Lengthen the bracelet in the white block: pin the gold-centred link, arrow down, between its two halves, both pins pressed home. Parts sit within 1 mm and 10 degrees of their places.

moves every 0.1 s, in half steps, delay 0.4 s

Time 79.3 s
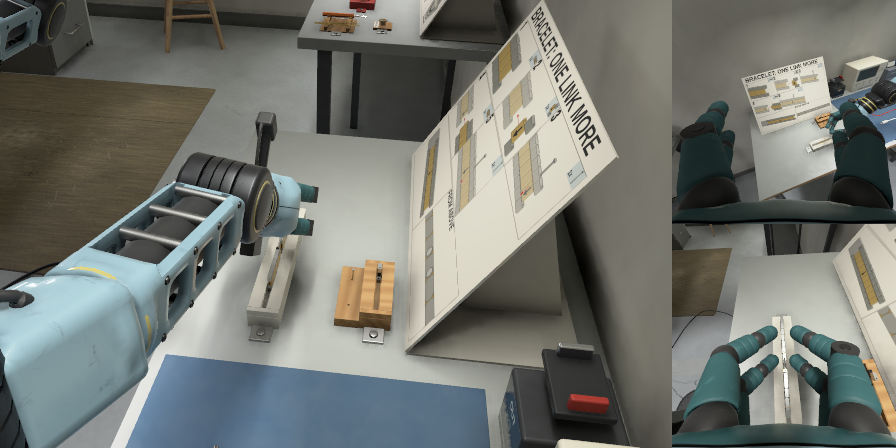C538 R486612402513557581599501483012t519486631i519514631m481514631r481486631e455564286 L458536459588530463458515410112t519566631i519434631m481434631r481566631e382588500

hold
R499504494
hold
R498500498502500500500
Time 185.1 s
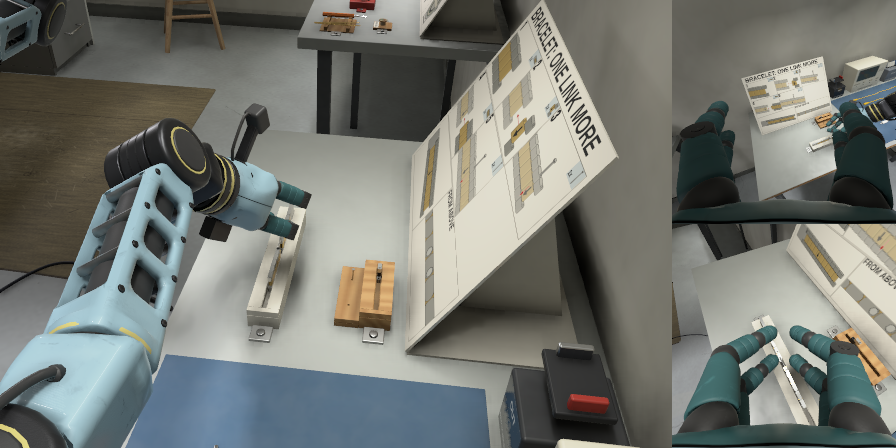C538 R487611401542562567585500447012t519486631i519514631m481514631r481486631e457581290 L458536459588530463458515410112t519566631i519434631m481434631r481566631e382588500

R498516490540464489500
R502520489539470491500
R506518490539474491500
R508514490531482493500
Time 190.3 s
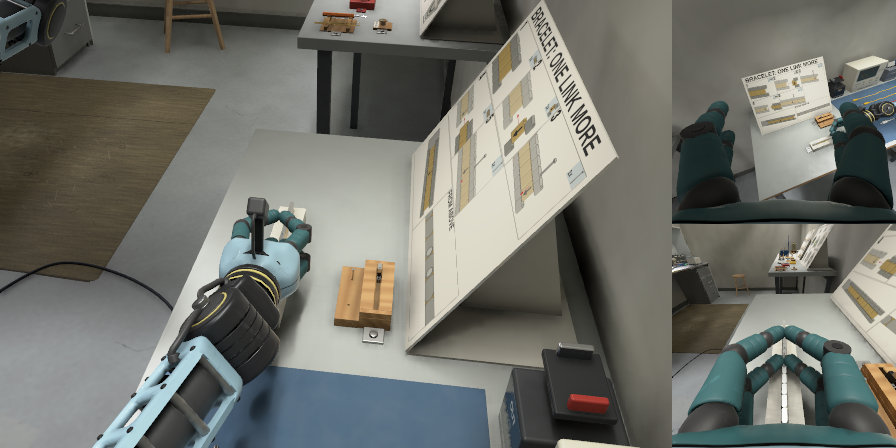C538 R486619399512521597599500488000t519494631i519508631m481508631r481492631e445604277 L458536459588530464458515410112t519566631i519434631m481434631r481566631e382588500

R502476510462486503500
R502478510455484502500
R500480510453480502500
R501482512451480501500
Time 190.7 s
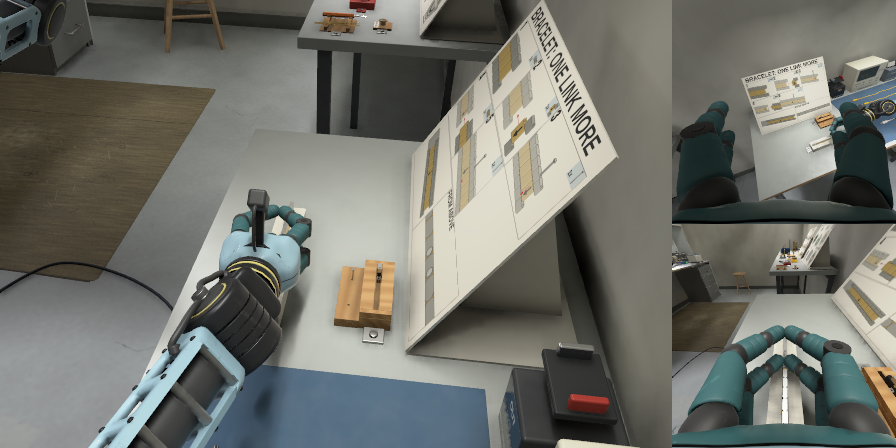C538 R486617400510524596599500489000t519494631i519508631m481508631r481492631e446602277 L458536459588530464458515410112t519566631i519434631m481434631r481566631e382588500

R499486513451478499500
R499488515452478497500
R499490515454476496500
R499492515454476494500
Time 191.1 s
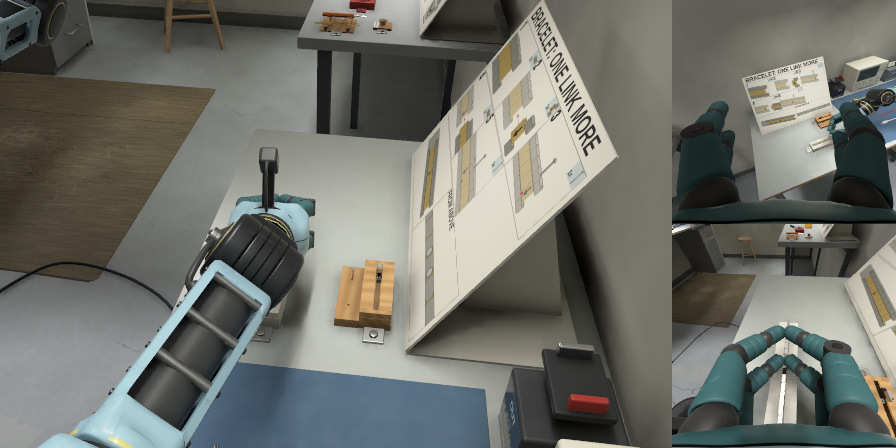C538 R486614401501546589600500498000t519494631i519508631m481508631r481492631e452590282 L458536459588530464458515410112t519566631i519434631m481434631r481566631e382588500

R497494515454476494500
R497496515453476492500
R495498515455478490500
R495500513454478488500
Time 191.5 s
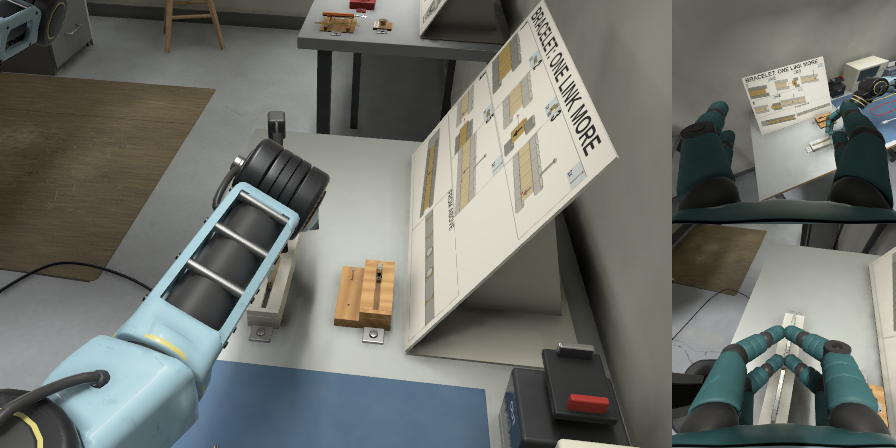C538 R486613404492566574599500511000t519494631i519508631m481507631r481492631e458581291 L458536459588530464458515410112t519566631i519434631m481434631r481566631e382588500

R493500514454478486500
R495502513456478486500
R493502514455478484500
R495504513457478483500
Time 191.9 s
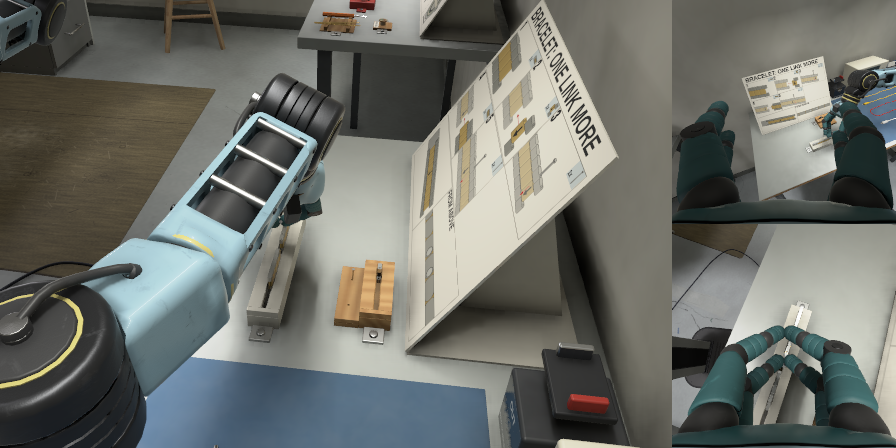C538 R486613406487583555597500524000t519494631i519508631m481507631r481492631e461574304 L458536459588530464458515410112t519566631i519434631m481434631r481566631e382588500

R492504512457478481500
R492506512456480479500
R492508510456480477500
R492512510458480477500
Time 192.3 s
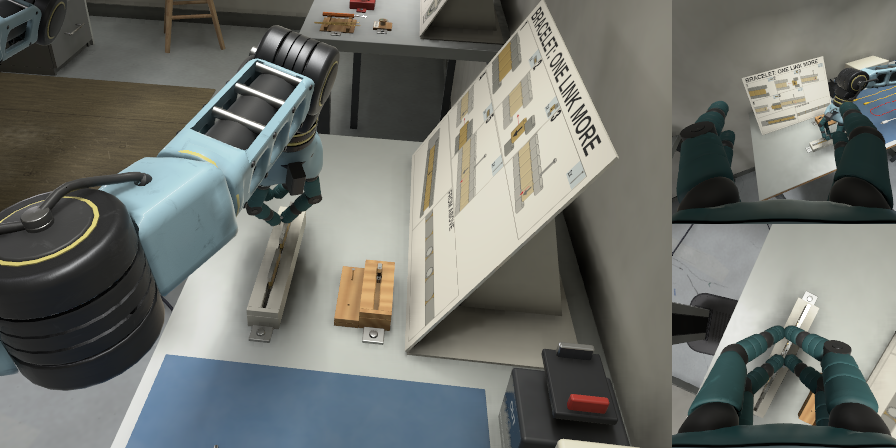C538 R485614408488594532594500535000t519494631i519508631m481507631r481492631e461567318 L458536459588530464458515410112t519566631i519434631m481434631r481566631e382588500

R494516508458480477500
R493518506460480476500
R495512503471486482500
hold
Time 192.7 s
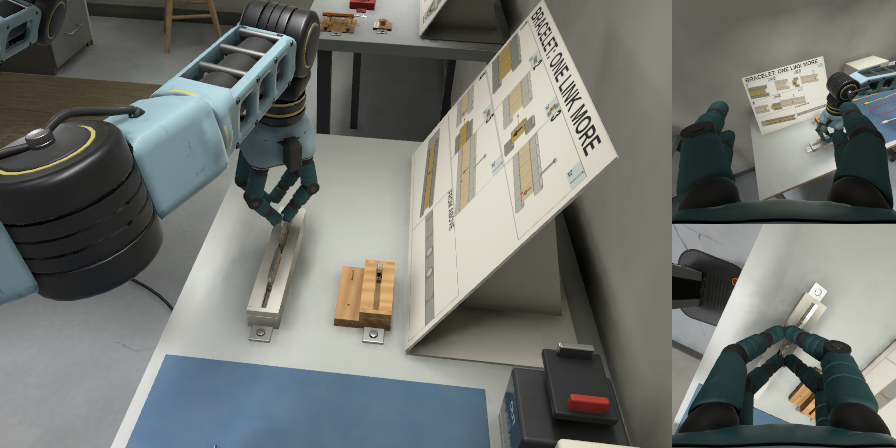C538 R485616409496600508589500546000t519494631i519508631m481507631r481492631e458563332 L458536459588530464458515410112t519566631i519434631m481434631r481566631e382588500

R498502498
hold
hold
hold
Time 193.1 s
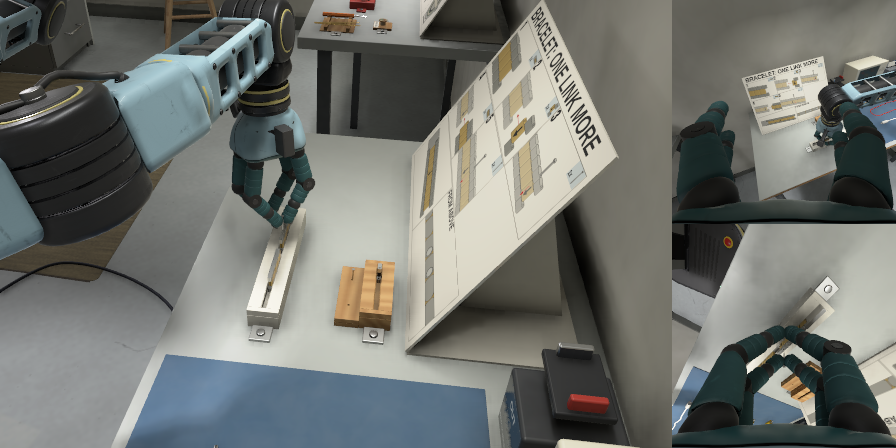C538 R484618410507599489584500554000t519494631i519508631m481507631r481492631e454562343 L458536459588530464458515410112t519566631i519434631m481434631r481566631e382588500

hold
hold
hold
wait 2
R498500498
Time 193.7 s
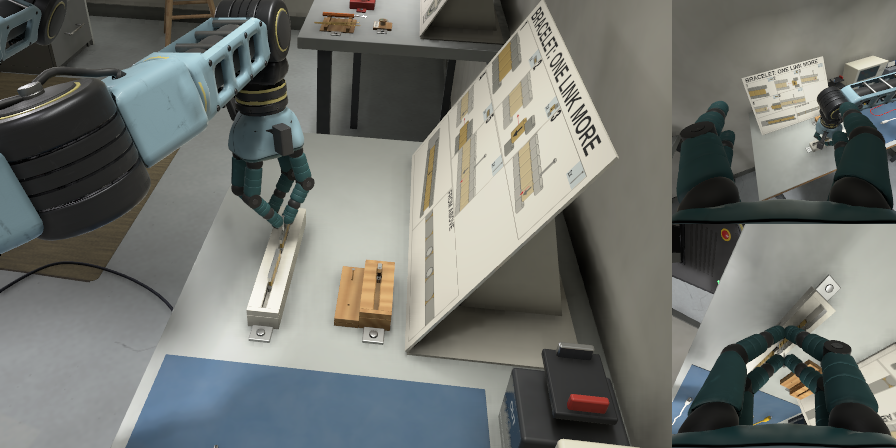C538 R484618410508599487584500554000t519494631i519508631m481507631r481492631e453562345 L458536459588530464458515410112t519566631i519434631m481434631r481566631e382588500

R496502499
R496504499
R496504499
R496504499
R496504499
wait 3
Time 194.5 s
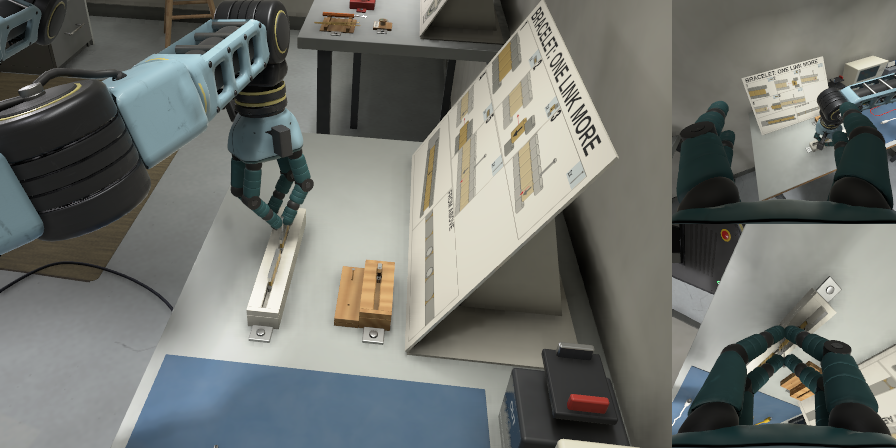C538 R484619410508599487584500554000t519494631i519508631m481507631r481492631e453562345 L458536459588530464458515410112t519566631i519434631m481434631r481566631e382588500

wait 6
R499500496
R499502496
R501502494
R501502494
R499502494
R499502496
